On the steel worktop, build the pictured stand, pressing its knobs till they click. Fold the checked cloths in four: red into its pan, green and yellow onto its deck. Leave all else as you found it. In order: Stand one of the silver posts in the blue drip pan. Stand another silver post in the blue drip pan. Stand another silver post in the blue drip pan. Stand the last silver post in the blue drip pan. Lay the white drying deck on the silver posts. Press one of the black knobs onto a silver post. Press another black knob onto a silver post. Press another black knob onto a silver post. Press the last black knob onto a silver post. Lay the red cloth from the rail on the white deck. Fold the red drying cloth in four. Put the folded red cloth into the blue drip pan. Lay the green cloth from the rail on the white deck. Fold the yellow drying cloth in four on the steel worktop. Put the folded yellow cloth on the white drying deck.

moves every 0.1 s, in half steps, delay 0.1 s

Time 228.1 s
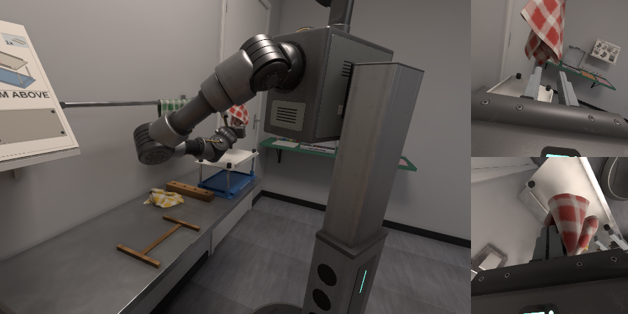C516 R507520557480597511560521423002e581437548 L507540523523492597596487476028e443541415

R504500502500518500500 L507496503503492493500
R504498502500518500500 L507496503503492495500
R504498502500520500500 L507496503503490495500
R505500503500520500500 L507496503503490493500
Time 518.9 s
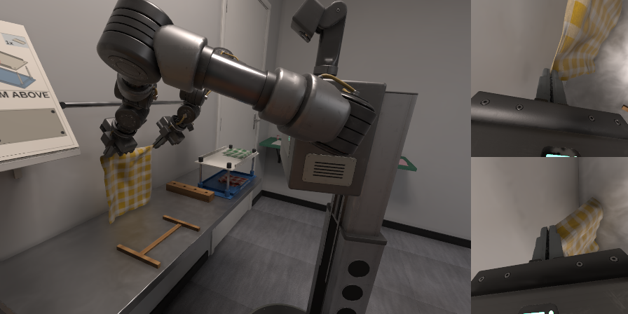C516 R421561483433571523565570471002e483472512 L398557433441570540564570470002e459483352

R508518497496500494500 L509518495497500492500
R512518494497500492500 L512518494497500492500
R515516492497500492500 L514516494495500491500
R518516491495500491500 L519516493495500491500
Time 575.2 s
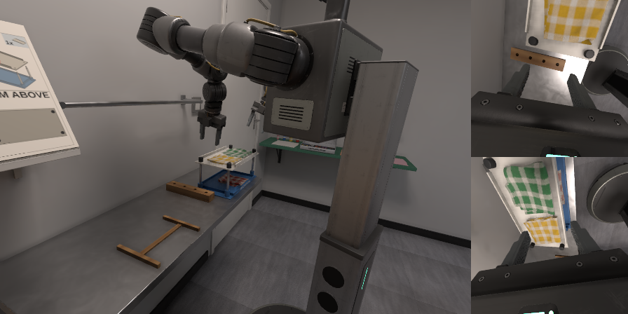C516 R529544539467594500586530459075e599457571 L476554493492596527588520458071e440461439

R515490505499500497503 L490486451503500504506
R515490505499500497500 L490486451503500504500
R515490505499500497500 L492486452503500504500
R517490506499500497500 L491486454503500504500
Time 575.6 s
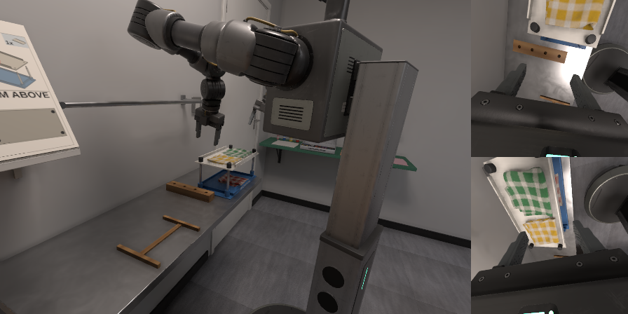C516 R532543540469595500587528459078e602456571 L474551483490595530588523458078e437459432

R515492505499500497500 L491486458503500504500
R512494503499500497500 L492490465
R508496502 L494494475502500501503
L497498488
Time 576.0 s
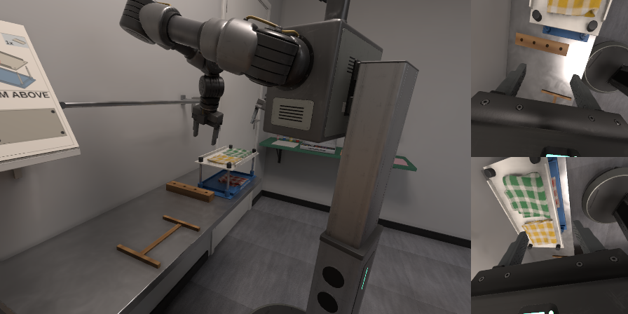C516 R534541541470595499587527459078e605455571 L473549475488594532587525459078e434456426

R502498501
L500498500
hold
hold
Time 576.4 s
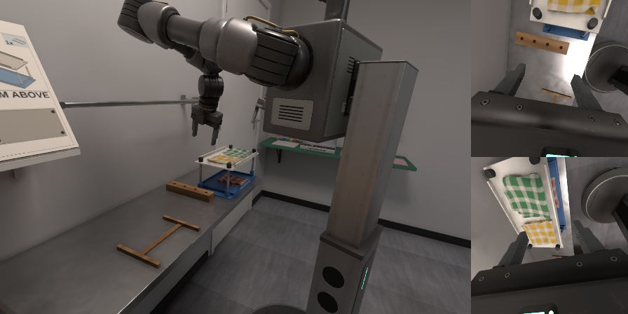C516 R535541541470596499587526459078e605455571 L472548474488594532587525459081e433456425

hold
hold
hold
hold
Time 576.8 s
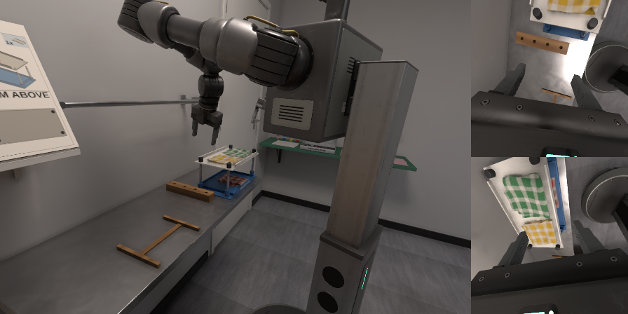C516 R535541541471596499587526459078e605455571 L472548474488594532587525459081e433456425

hold
hold
hold
hold
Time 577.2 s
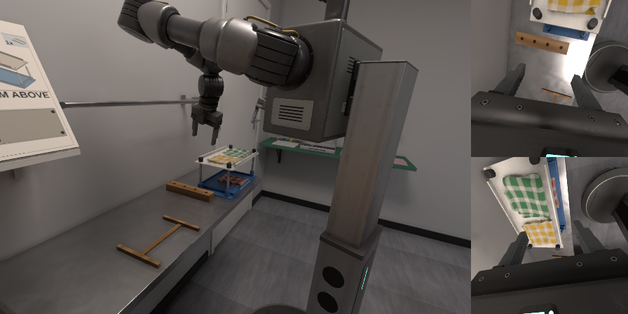C516 R535541541471596499587526459078e605455571 L472548474488594532587525459081e433456425

done
